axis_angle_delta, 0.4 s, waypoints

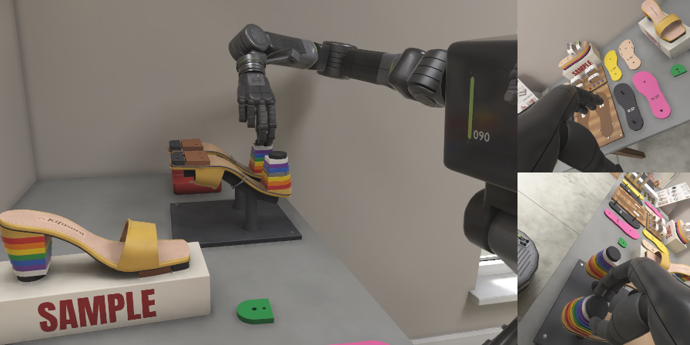R 391 -335 165, 0 2 -100, 16 99 1, 28, tips 14 24 124, 25 67 126, 6 67 125, -10 40 63, -21 39 56. L 325 264 315, 0 0 -100, -100 0 0, 96, tips 15 12 123, 21 -106 124, 4 -106 125, -13 -107 122, -28 -104 102. Base. Camera 708 534 343, -32 -91 -27, -94 33 1

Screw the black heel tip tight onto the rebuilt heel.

right position: -0.1 0.0 0.0; rotation: 0.00 -0.01 -1.00 47.9; gripper: 1.3; thumb: 0.3 1.0 -0.2; index: -0.2 -0.8 -0.2; middle: 0.0 -0.6 -0.2; ring: 0.0 0.0 -0.4; little: 0.0 0.0 -0.3
left position: 0.0 0.0 0.0
base: -0.1 0.0 0.0
